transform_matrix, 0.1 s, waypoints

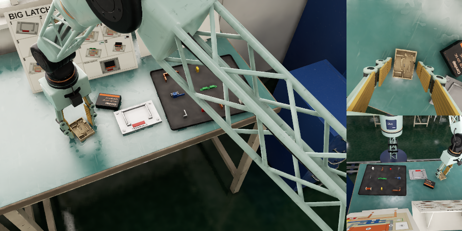R 847 427 32, 0 0 -100, 32 -95 0, 72. Camera 134 393 975, 54 -24 -81, -38 -92 2
matrix: 0.946 0.323 -0.003 0.847 0.323 -0.946 0.003 0.427 -0.002 -0.003 -1.000 0.032; gripper: 0.072

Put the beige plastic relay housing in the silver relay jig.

matrix: 0.949 0.314 0.001 0.848 0.314 -0.949 -0.005 0.427 0.000 0.005 -1.000 0.033; gripper: 0.048
